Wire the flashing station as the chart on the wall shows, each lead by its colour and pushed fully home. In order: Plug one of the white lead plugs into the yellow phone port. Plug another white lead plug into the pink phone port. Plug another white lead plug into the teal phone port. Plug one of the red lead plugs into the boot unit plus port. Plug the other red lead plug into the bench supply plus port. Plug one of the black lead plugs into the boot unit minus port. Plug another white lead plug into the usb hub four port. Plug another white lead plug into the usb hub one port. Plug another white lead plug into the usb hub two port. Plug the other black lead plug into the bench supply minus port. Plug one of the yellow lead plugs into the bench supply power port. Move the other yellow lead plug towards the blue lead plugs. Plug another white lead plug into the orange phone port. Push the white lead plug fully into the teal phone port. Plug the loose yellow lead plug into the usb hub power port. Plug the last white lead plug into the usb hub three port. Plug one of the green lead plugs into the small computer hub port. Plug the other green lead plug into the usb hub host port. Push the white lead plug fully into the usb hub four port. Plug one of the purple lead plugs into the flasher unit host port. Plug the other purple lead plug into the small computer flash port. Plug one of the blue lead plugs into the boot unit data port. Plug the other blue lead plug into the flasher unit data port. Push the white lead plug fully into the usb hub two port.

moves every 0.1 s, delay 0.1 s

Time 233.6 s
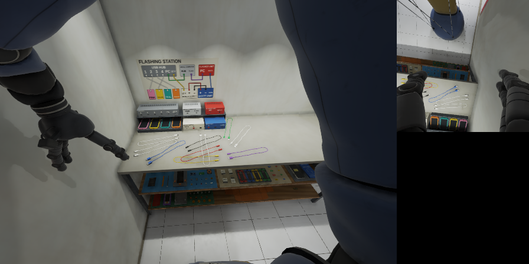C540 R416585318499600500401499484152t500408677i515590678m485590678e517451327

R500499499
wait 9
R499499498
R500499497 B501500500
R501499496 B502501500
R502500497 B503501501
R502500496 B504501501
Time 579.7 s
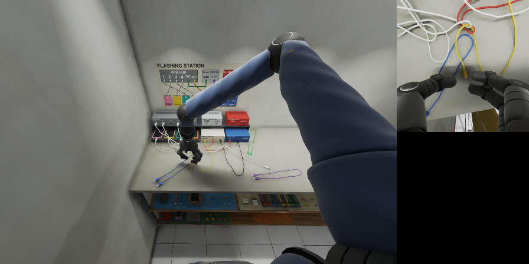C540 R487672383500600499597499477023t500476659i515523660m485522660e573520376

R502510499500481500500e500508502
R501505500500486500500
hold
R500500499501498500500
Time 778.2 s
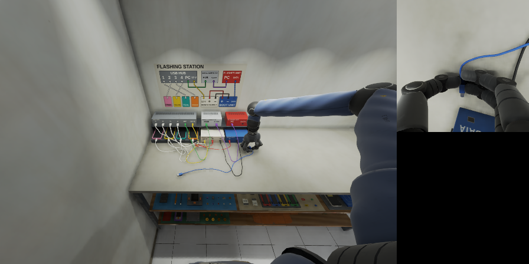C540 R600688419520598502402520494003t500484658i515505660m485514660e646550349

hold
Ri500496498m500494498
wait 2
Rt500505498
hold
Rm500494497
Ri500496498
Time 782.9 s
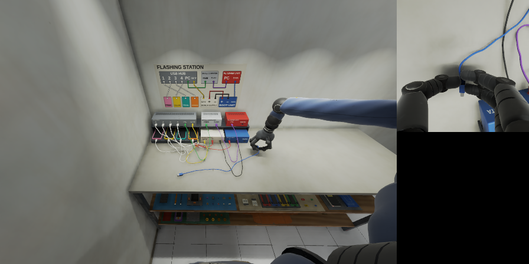C540 R608678413487599502405487530001t500485658i515504660m485514661e667551327

R516493489506520517500
R517496489506521516500
R517500489506522515500
R516505489505523513500
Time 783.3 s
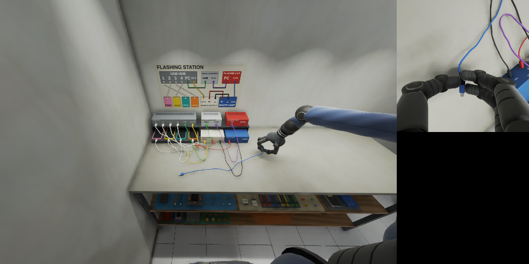C540 R615677409467593516424464554001t500485658i515504660m485514661e681556304

R515509489504523511500
R513512491503522510500
R510513493503518508500
R506512495503511505500
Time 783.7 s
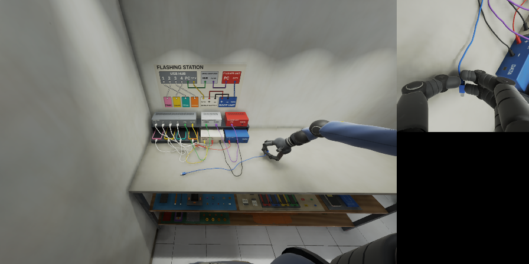C540 R621682406462587532452452573001t500485658i515504660m485514661e689559287

R502510497
R500506499
hold
hold
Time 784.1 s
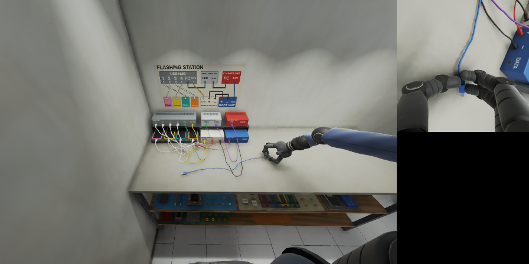C540 R622685405462585536458449575001t500485658i515504660m485514661e690560284

hold
R500499498500500499500m500493497
R500499497499500497500t500501498i500503499m500498498
R500499497496499493500t500494500i500514500m500506499
R500499496492499490500t500489502i500518500m500511499
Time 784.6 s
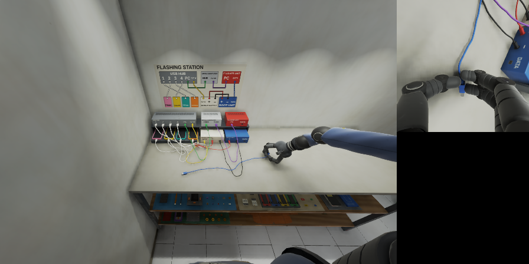C540 R623685405463586536457450576002t500485658i515505659m485514661e690560284

R499499496490499488500t500488503i500517501m500511500e490495530
R500499496488499486500i500511501
R501498496487499485500t500496500
R501498495488499486500t500500498m500501500
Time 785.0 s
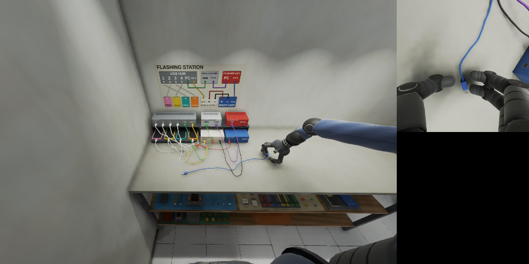C540 R624686403478595523449469581028t500473660i515524660m485525660e686558295

R502498496490499488500
R501497497491500491500
R497495502491500492500
R495493506492500493500
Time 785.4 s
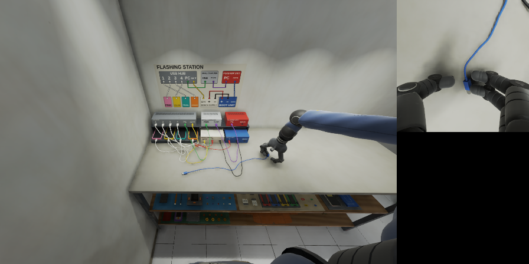C540 R625686401494599508445490583030t500473658i515526660m485526660e679556308

R495494506495500496500
hold
R499497498499500499500
R499497498
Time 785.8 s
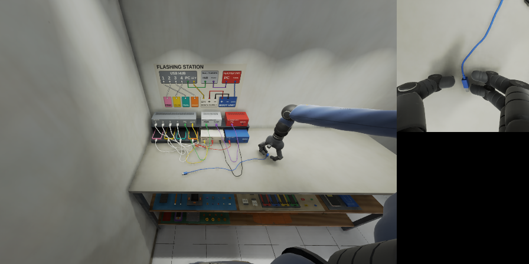C540 R624685402499600500445499583030t500473658i515526660m485526660e675555316

hold
hold
hold
R495487497500497500500
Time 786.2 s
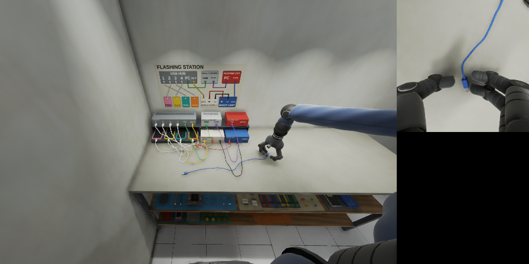C540 R624684403500600500445500583030t500473658i515526660m485526660e674555318

R488477494500492500500
R475476488500483500500
R463480482500475500500e496491505
R455483480500469500500
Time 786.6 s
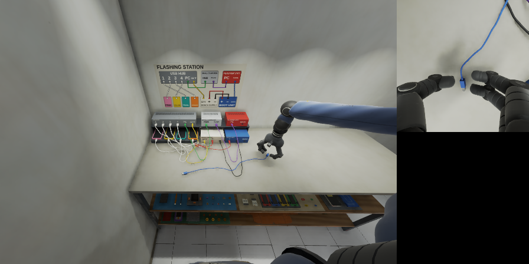C540 R618678400500600500434500575030t500473658i515526660m485526660e674553317

R452484480500467500500t500501500i500499500
R450487480499467500500t500503499i500498499m500498499
R448488482499467500500t500501500i500499500m500499500e484493522
R446492485500467500500t500502500i500499500m500498500e479492527
